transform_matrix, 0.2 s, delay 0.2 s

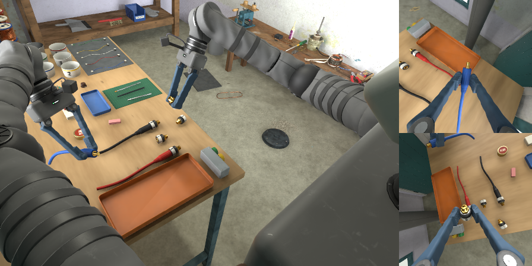R 600 -132 207, -7 49 -87, 96 -21 -20, 28. L 586 161 184, -54 -18 -82, -38 92 5, 20. Camera 62 264 711, 52 -50 -69, -64 -76 6
right matrix: 0.275 0.959 -0.072 0.600 0.848 -0.206 0.489 -0.132 0.454 -0.195 -0.869 0.207; gripper: 0.028
left matrix: -0.749 -0.379 -0.544 0.586 -0.335 0.924 -0.183 0.161 0.572 0.045 -0.819 0.184; gripper: 0.020

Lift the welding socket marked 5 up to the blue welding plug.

right matrix: 0.370 0.928 -0.034 0.595 0.608 -0.214 0.764 -0.106 0.702 -0.304 -0.644 0.252; gripper: 0.000
left matrix: -0.535 -0.612 -0.583 0.578 -0.525 0.781 -0.337 0.137 0.661 0.125 -0.740 0.220; gripper: 0.000
